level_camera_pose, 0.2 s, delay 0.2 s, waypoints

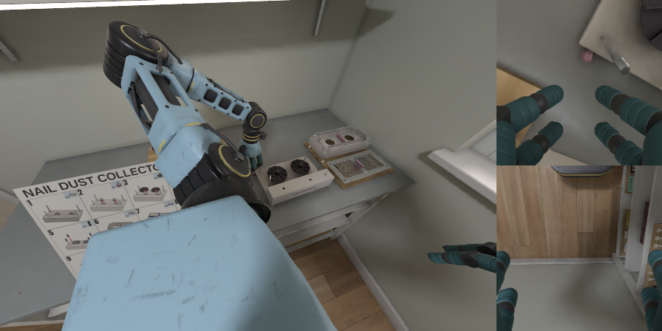R 349 303 9, 0 100 0, -30 0 95, 112, tips 19 -66 131, 19 66 131, -19 66 131, -19 -66 131. L -4 503 432, -9 99 -10, 75 0 -66, 26, tips 19 21 131, 19 -21 131, -19 -23 131, -19 22 131. Base. Head 72 49. Camera 578, 0 75 66, 100 0 0
R587576252500600500470500595112t500500500i500500500m500500500r500500500 L499626358491599490575500434026t500500500i500500500m500500500r500500500 B500500500 E500500

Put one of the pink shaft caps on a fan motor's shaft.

L500627358493600494569500428027t500501500i500500501m500502499r500498499
